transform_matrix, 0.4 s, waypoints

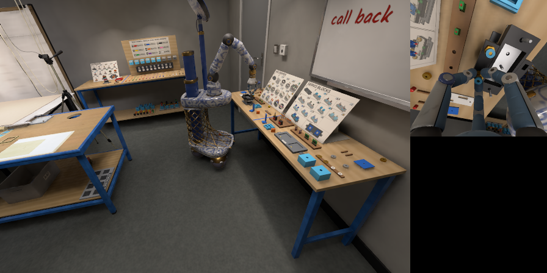R 423 63 806, 0 0 -100, -97 -24 0, 11, tips 0 -12 146, 11 6 146, -13 8 145. Base. Camera 429 -1674 1392, -25 81 -53, 97 24 -9
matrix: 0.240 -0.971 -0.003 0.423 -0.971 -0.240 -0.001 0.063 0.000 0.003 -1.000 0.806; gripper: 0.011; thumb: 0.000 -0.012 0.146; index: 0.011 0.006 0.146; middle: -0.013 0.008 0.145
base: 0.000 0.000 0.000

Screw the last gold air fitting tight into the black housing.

matrix: 0.241 -0.971 -0.004 0.422 -0.971 -0.241 -0.001 0.062 0.000 0.005 -1.000 0.808; gripper: 0.000; thumb: 0.000 -0.002 0.141; index: 0.000 0.000 0.140; middle: -0.001 0.000 0.138
base: 0.000 0.000 0.001
